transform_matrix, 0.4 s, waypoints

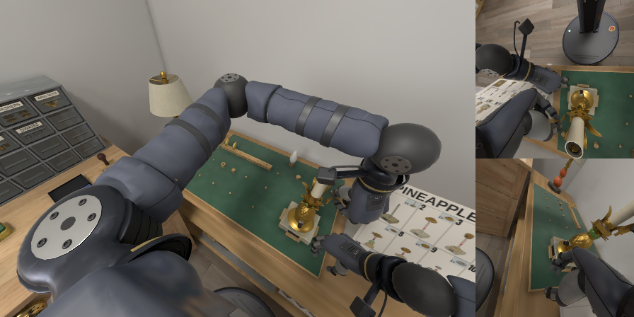R 370 -57 69, 0 0 -100, 43 90 0, 30, tips 15 24 125, 24 69 125, 6 69 125, -10 40 67, -21 39 60. L 449 0 235, 54 38 -75, 44 63 64, 0, tips 14 -37 124, 16 -54 125, 6 -43 72, -10 -41 64, -22 -39 58. Base. Camera 113 52 612, 55 44 -71, 63 -78 0
right matrix: -0.904 0.429 0.000 0.370 0.429 0.904 0.002 -0.057 0.001 0.001 -1.000 0.069; gripper: 0.030; thumb: 0.015 0.024 0.125; index: 0.024 0.069 0.125; middle: 0.006 0.069 0.125; ring: -0.010 0.040 0.067; little: -0.021 0.039 0.060
left matrix: -0.717 0.440 0.540 0.449 0.675 0.633 0.379 0.000 -0.175 0.637 -0.751 0.235; gripper: 0.000; thumb: 0.014 -0.037 0.124; index: 0.016 -0.054 0.125; middle: 0.006 -0.043 0.072; ring: -0.010 -0.041 0.064; little: -0.022 -0.039 0.058
base: 0.000 0.000 0.000

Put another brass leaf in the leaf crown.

right matrix: -0.904 0.429 0.000 0.370 0.429 0.904 0.002 -0.057 0.001 0.002 -1.000 0.069; thumb: 0.015 0.024 0.124; ring: -0.010 0.040 0.066
left matrix: -0.873 0.223 0.435 0.453 0.456 0.691 0.560 0.004 -0.175 0.687 -0.705 0.234; thumb: 0.015 -0.039 0.124; index: 0.017 -0.052 0.125; ring: -0.010 -0.040 0.064; little: -0.021 -0.039 0.058
